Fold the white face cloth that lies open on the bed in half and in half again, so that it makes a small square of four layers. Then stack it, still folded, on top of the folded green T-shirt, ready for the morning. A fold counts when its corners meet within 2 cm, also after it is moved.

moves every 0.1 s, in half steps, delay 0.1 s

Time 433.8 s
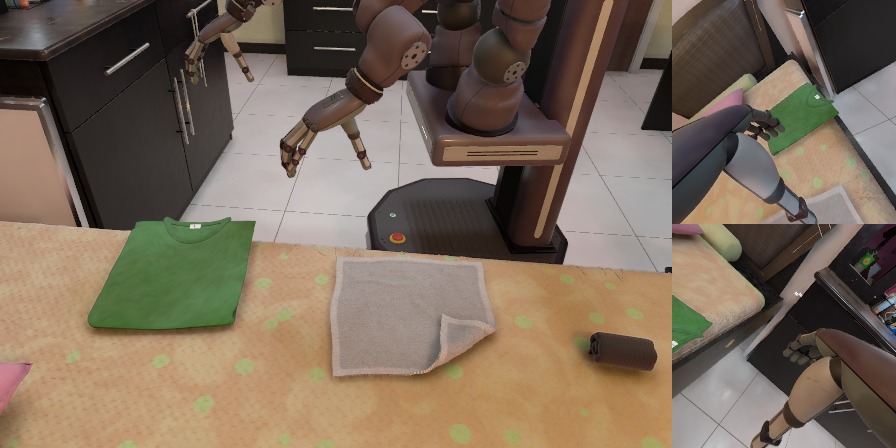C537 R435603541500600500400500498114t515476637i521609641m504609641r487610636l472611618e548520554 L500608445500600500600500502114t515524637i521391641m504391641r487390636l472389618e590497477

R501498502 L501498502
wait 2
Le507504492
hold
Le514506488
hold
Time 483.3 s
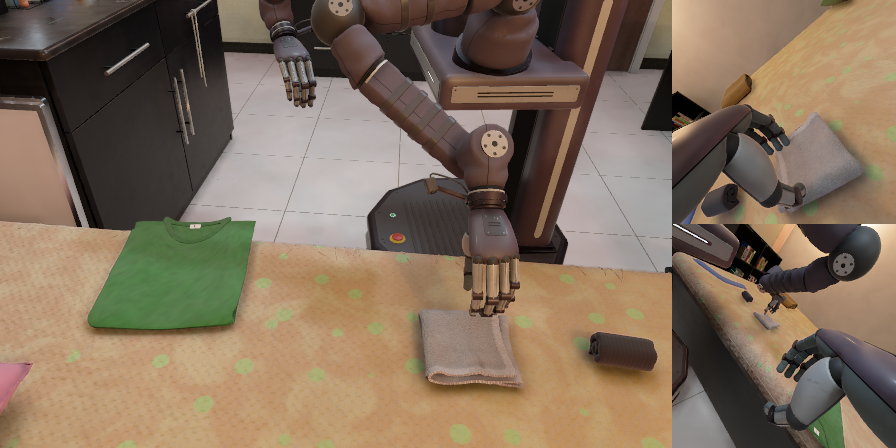C537 R484614534510596472533470410045t515512640i521572641m504572640r488573636l473575621e508513630 L560647401499599483504517598057t515494639i521422641m504422640r487422636l473419621e504556489

hold
L502502504498500501500
hold
hold
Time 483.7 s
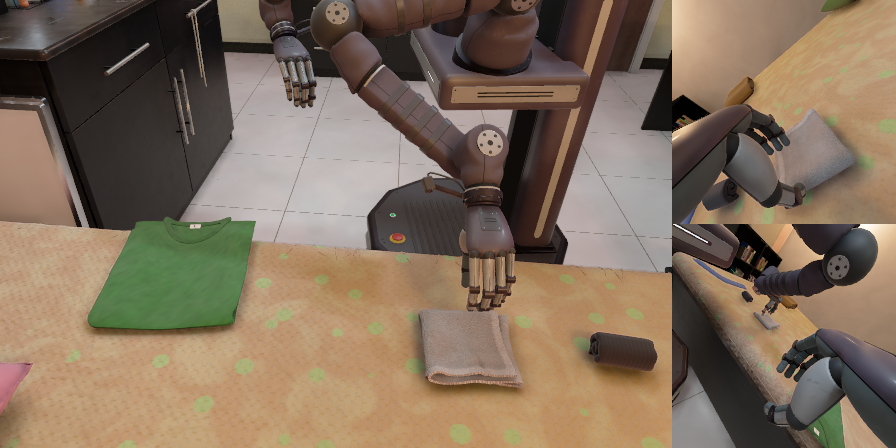C537 R484614534510596472533470410045t515512640i521572641m504572640r488573636l473575621e508513630 L560648404500598480504520598057t515494639i521422641m504422640r487422636l473419621e503560494

hold
L500510500t500490500i500511500m500511500r500505500l500510500
L500524500t500491500i500505499m500502500l500506500
L501546502t500498500i500503500m500503500
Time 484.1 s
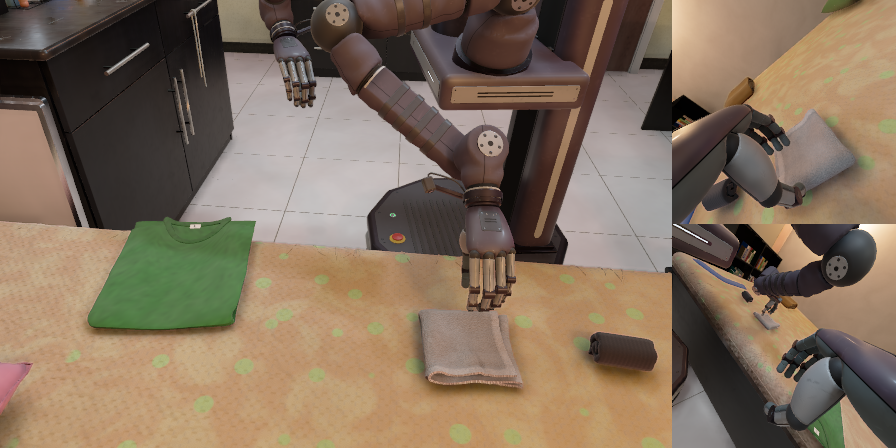C537 R484614534510596472533470410045t515512640i521572641m504572640r488573636l473575621e508513630 L560648404499598480504520598053t515492640i521424641m504424640r487423636l473421621e504560494

L501562502t500502500i500502500m500501500r500506500l500504500e511550503
L501564502t501487498i500511498m500507499l500504500e512552505
L498554501t500499500i500504500m500504500e510542506
L500540500t500498500m500503500e509532504
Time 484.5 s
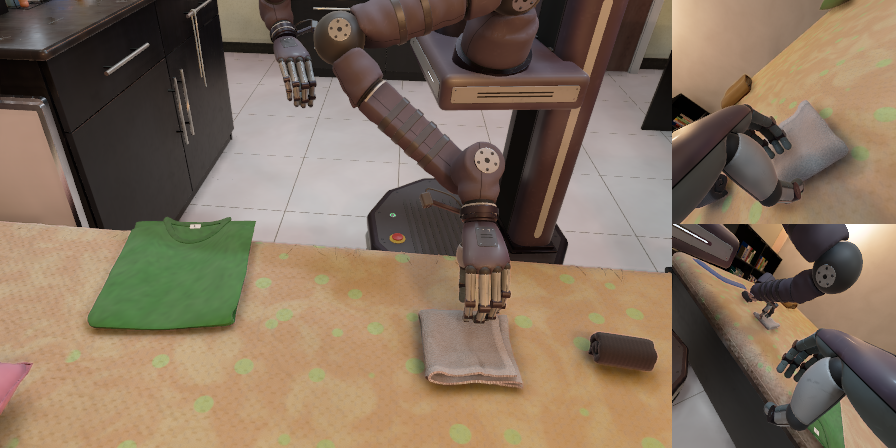C537 R484614534510596472533470410045t515512640i521572641m504572640r488573636l473575621e508513630 L560658404499598480504520598040t515486639i521432640m504430640r488430636l473428621e505567494

L501530502i500497501r500501500e507526505
Le505516504
L501508502
hold
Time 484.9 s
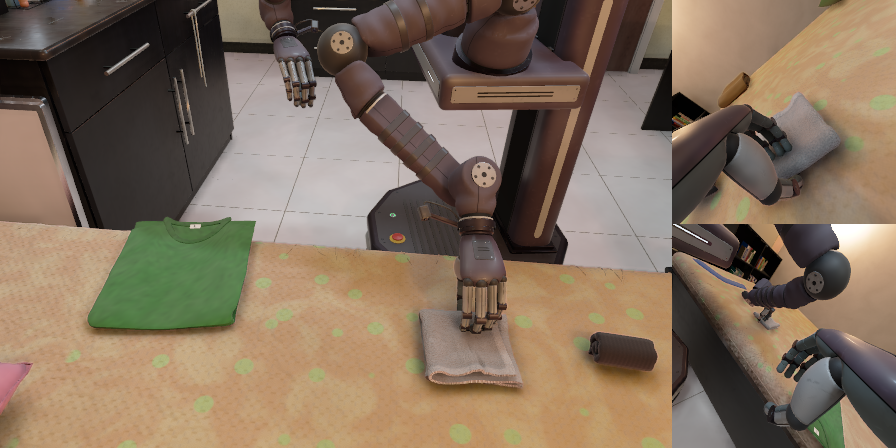C537 R484614534510596472533470410045t515512640i521572641m504572640r488573636l473575621e508513630 L560664404499598480504520598036t515484639i521433640m504432640r488432636l473429621e506572494

Li500500501m499500501
hold
hold
L501502497t500495500i500505500m500505500r500505500l500505500
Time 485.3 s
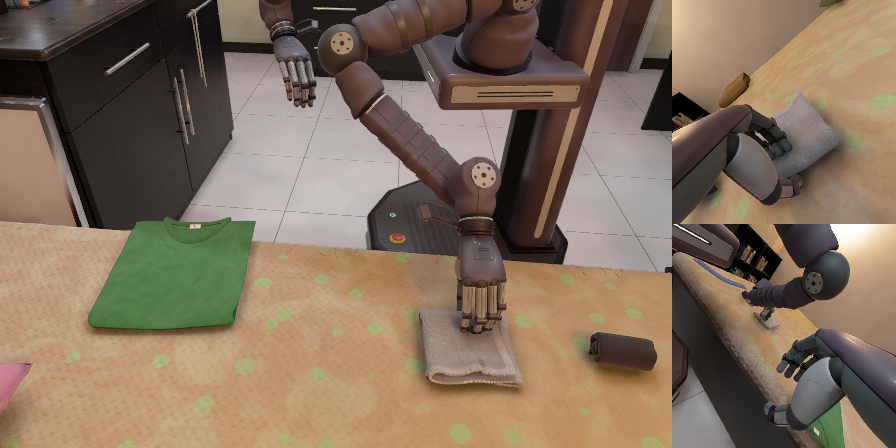C537 R484614534510596472533470410045t515512640i521572641m504572640r488573636l473575621e508513630 L560664404499598479504521598036t515484639i521433641m504432640r488432636l473429621e506572494

L502502495i500506500
L501502493i500506500m500505500r500506500l500505500
L502502495t500496500i500506500m500505500r500506500l500505500
L502502495i500506499m500505500r500506500l500505500
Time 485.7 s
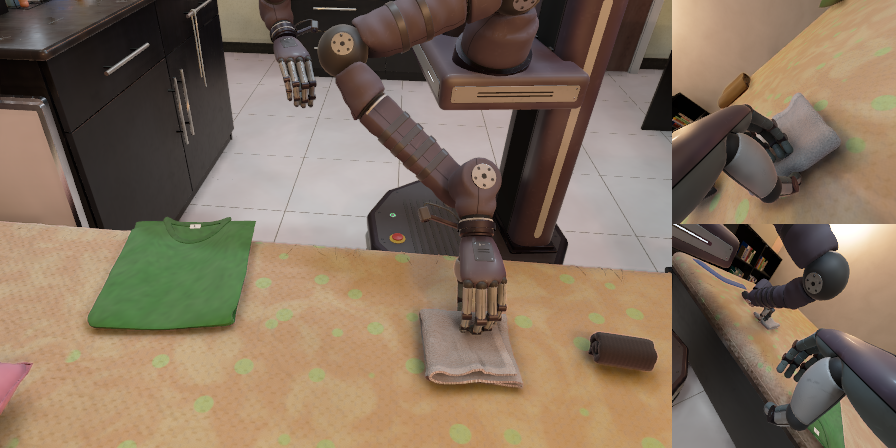C537 R484614534510596472533470410045t515512640i521572641m504572640r488573636l473575621e508513630 L560664403499598479504521598028t515480639i521437641m504436640r487437636l473434621e507572494

L501502493t500496500i500506499m500505500r500506500l500505500
L501502493t500496500i500506499m500505500r500506499l500505500
L501502493t500496500i500505500m500505500r500506499l500505500
L502504495t500496500i500505500m500505500r500506500l500505500
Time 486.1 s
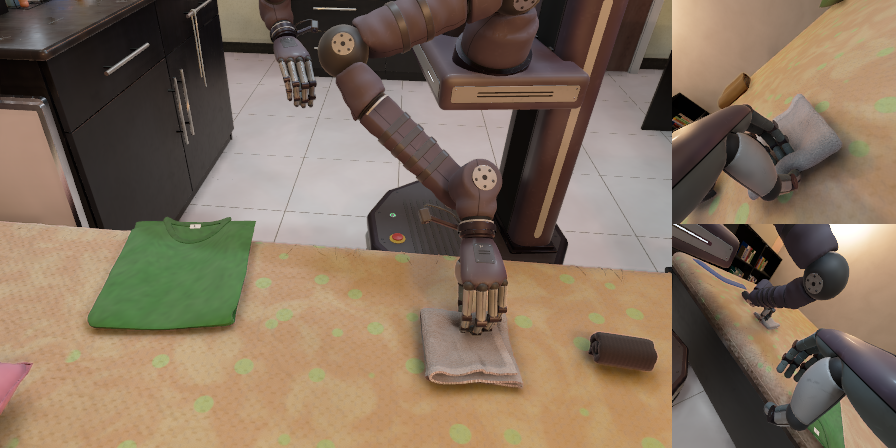C537 R484614534510596472533470410045t515512640i521572641m504572640r488573636l473575621e508513630 L560663402499598479504521598019t515476640i521443641m504442640r487443636l473440621e507572493

L502504495t500495500i500505500m500505500r500505500l500505500
L502504495t500494500i500505500m500505500r500505500l500505500
L500504496i500506500m500505500r500506499l500505500
Lt500498499i500506500m500505500r500506500l500505500
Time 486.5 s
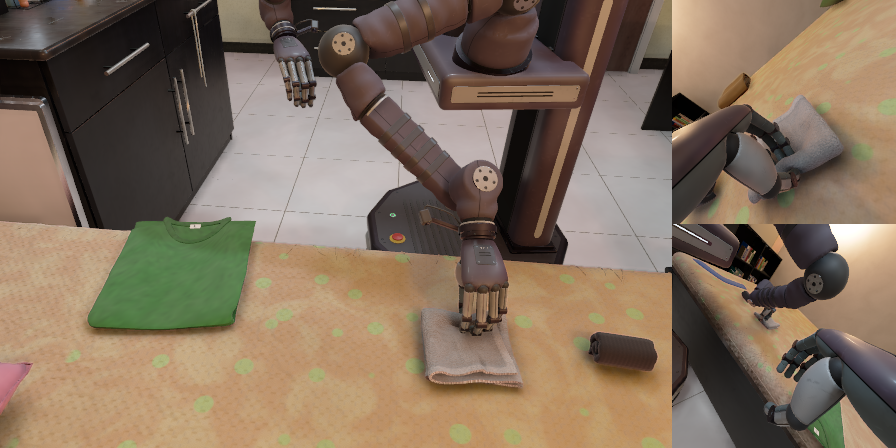C537 R484614534510596472533470410045t515512640i521572641m504572640r488573636l473575621e508513630 L560663401499598479504521598013t515475640i521447641m504447641r487449636l473447621e507572492

Li500501500m500505500r500506500l500505500
Lm500506500r500505500l500505500
L501504502t500493499i500503499m500501499r501502499l500502500
L501498502t501487498i499506498m500502498
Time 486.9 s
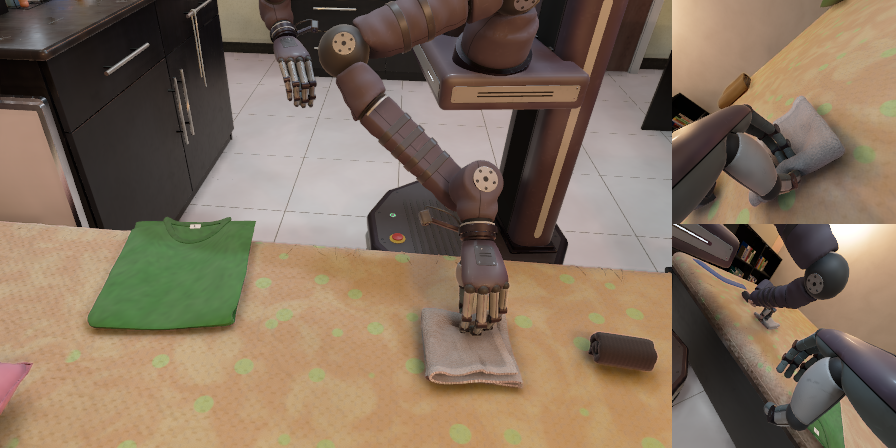C537 R484614534510596472533470410045t515512640i521572641m504572640r488573636l473575621e508513630 L560663400499598479504521598013t515477640i521450641m504450641r487456637l473453621e507572491

L502488499t501483496i499509497m500503497e498492496
L502468495t501482496i499509496e493474492
L500446491i499510496m500504498e491460491
L500432488l500501500e489446488
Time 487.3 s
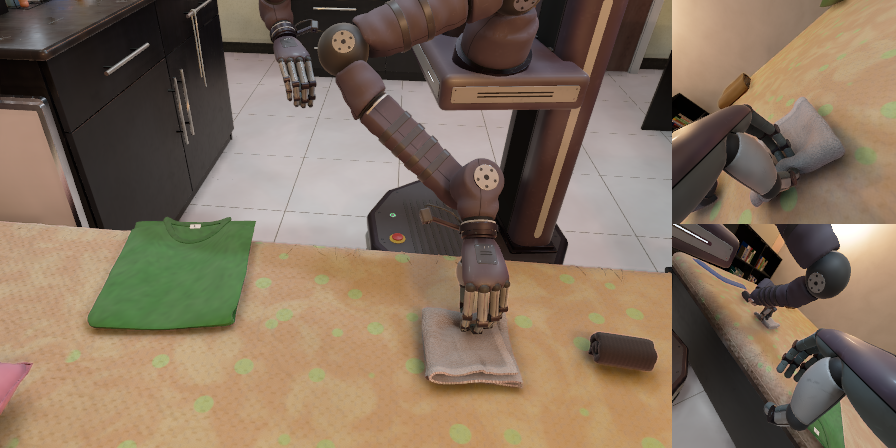C537 R484614534510596472533470410045t515512640i521572641m504572640r488573636l473575621e508513630 L560661400499598480504520598008t515473640i521450641m504450640r488456636l473454621e507570491

L500428488r500501500e491444487
L501440490t501485496m501504499e493454490
L501458493e494466494
L501476497r500501500e497484499
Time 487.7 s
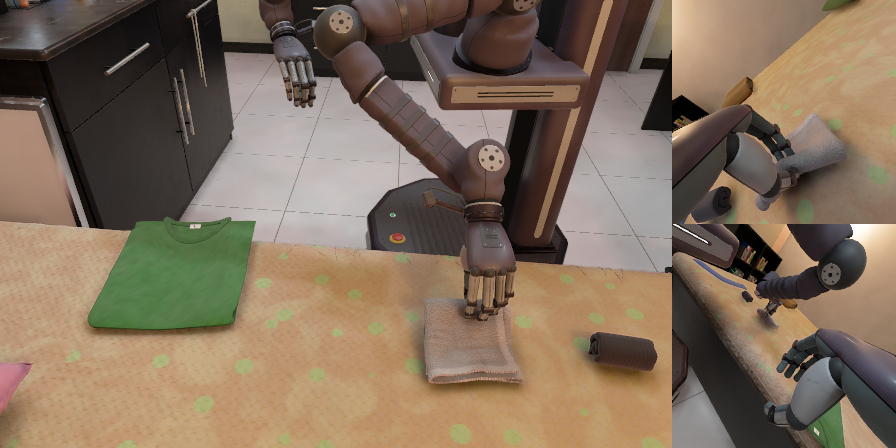C537 R484614534510596472533470410045t515512640i521572641m504572640r488573636l473575621e508513630 L560651398499598480504520598008t515473640i521450641m504450640r488456636l473454621e505561489

Lm500504498
hold
hold
hold
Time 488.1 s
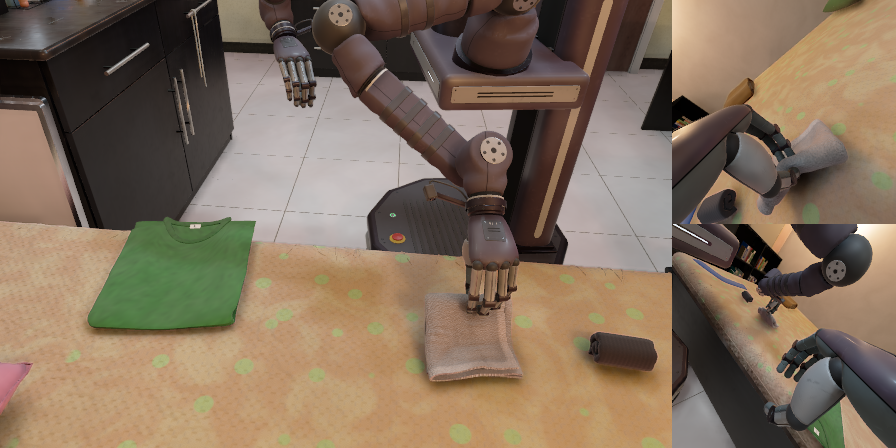C537 R484614534510596472533470410045t515512640i521572641m504572640r488573636l473575621e508513630 L560648397499598480504520598008t516473640i521450641m504450640r488457636l473455621e504559489

Li499510496
L499494498
L499484494
L497468486t500484496
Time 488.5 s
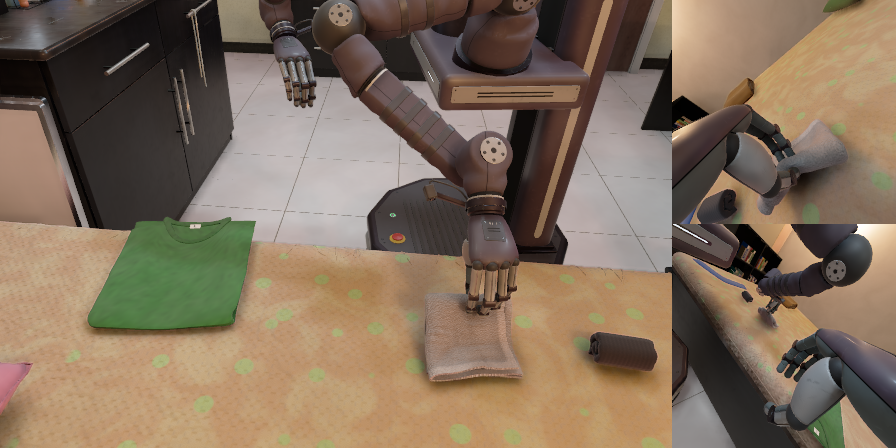C537 R484614534510596472533470410045t515512640i521572641m504572640r488573636l473575621e508513630 L560648397499598480504520598007t516473640i521450641m504450640r488457636l473455621e504559488

L495446473
L488424461e499430478
L481406453r500501500e498412480
L468400454l500501500e499404494
